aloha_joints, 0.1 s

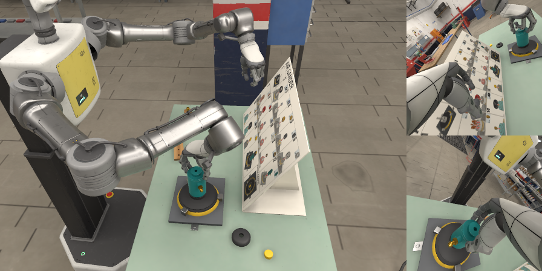R joints 75 58 -69 92 126 -96 -100, 578 -246 147, 0 0 -100, -87 50 0, 51, tips 13 17 134, 26 85 135, 7 85 135, -11 44 69. L joints 65 44 -37 92 79 -79 -5, 732 139 254, 0 0 -100, -54 84 0, 15, tips 16 -29 122, 18 -72 124, 7 -47 80, -11 -44 71. Torso joints 778. Base. Camera 729 -917 910, -13 74 -66, 99 14 -4
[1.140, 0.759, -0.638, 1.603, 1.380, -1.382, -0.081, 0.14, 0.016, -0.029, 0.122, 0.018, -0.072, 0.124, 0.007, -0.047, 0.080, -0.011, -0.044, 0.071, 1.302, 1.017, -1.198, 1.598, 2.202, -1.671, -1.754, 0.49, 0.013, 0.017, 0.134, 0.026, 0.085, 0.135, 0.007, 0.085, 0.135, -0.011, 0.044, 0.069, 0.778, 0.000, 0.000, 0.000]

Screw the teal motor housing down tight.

[1.140, 0.760, -0.637, 1.605, 1.381, -1.383, -0.079, 0.14, 0.016, -0.029, 0.122, 0.018, -0.072, 0.124, 0.007, -0.047, 0.080, -0.011, -0.044, 0.071, 1.278, 1.110, -1.200, 1.670, 2.232, -1.454, -1.495, 0.35, 0.014, 0.035, 0.132, 0.025, 0.075, 0.134, 0.007, 0.076, 0.134, -0.011, 0.044, 0.066, 0.778, 0.000, 0.000, 0.000]
